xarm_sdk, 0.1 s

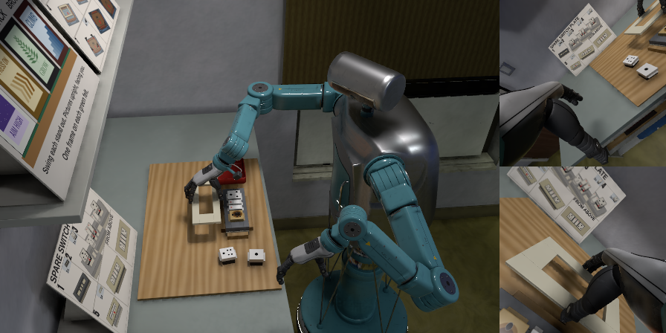R 596 -19 921, -1 0 -100, 100 -1 -1, 86, tips 15 -3 125, 21 98 126, 4 98 126. L 353 418 1011, 0 0 -100, -100 0 0, 96, tips 15 12 123, 21 -106 124, 4 -106 125. Base. Camera 594 1279 2048, -9 -79 -61, -99 11 1
right.set_servo_cartesian([595.8, -19.3, 921.4, -179.5, 0.2, 89.5])
right.set_gripper_position(763)
right.move_thumb(15.1, -3.2, 124.8)
right.move_index(20.8, 97.7, 126.0)
right.move_middle(3.9, 98.3, 125.5)
left.set_servo_cartesian([353.3, 417.6, 1011.0, -180.0, 0.0, -90.0])
left.set_gripper_position(850)
left.move_thumb(15.1, 12.0, 123.1)
left.move_index(21.2, -105.7, 124.2)
left.move_middle(4.1, -106.2, 125.3)
base.move(0.0, 0.0, 0.0)

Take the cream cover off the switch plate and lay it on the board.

right.set_servo_cartesian([623.4, -20.4, 892.4, -180.0, 0.0, 89.5])
right.set_gripper_position(631)
right.move_thumb(16.2, 29.8, 124.8)
right.move_index(20.2, 76.2, 127.6)
right.move_middle(4.1, 87.1, 125.6)
left.set_servo_cartesian([353.2, 417.6, 1010.8, -180.0, 0.0, -90.0])
base.move(-0.1, -0.2, 0.0)
